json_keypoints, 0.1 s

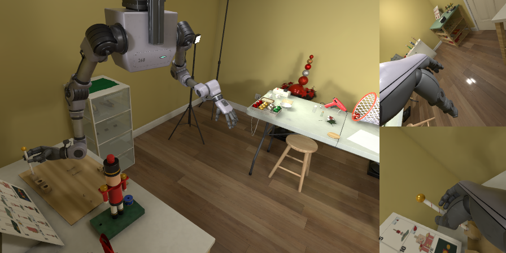R -135 -577 144, 21 -98 0, -98 -21 0, 26, tips 15 26 124, 22 68 125, 5 67 125, -11 40 66, -27 38 60. L 306 344 240, 10 12 -99, -99 6 -9, 96, tips 15 12 123, 26 -105 124, 5 -106 125, -16 -106 122, -40 -102 103. Base. Camera 987 -636 898, -60 61 -51, 68 73 7
{"right": {"points": [-160.1, -459.9, 144.9, -112.9, -572.7, 144.3, -157.9, -582.1, 144.4], "thumb": [15.1, 26.5, 124.2], "index": [22.3, 67.5, 125.0], "middle": [5.0, 67.4, 125.0], "ring": [-11.3, 40.3, 66.1], "little": [-27.0, 37.5, 59.5]}, "left": {"points": [294.4, 330.4, 358.2, 248.4, 347.7, 234.3, 363.8, 341.2, 244.9], "thumb": [15.0, 12.0, 123.1], "index": [25.9, -105.4, 124.4], "middle": [5.0, -106.2, 125.3], "ring": [-16.1, -106.3, 121.7], "little": [-39.7, -102.0, 103.2]}, "base": [0.0, 0.0, 0.000]}

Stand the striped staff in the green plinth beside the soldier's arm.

{"right": {"points": [-160.2, -459.7, 144.9, -117.2, -573.3, 144.4, -154.0, -581.0, 144.4], "thumb": [15.1, 31.5, 124.2], "index": [22.3, 63.5, 125.0], "middle": [5.0, 63.3, 125.0], "ring": [-11.3, 40.3, 66.2], "little": [-27.1, 37.0, 59.1]}, "left": {"points": [294.5, 330.3, 358.2, 248.5, 347.6, 234.3, 363.8, 341.2, 244.9]}}
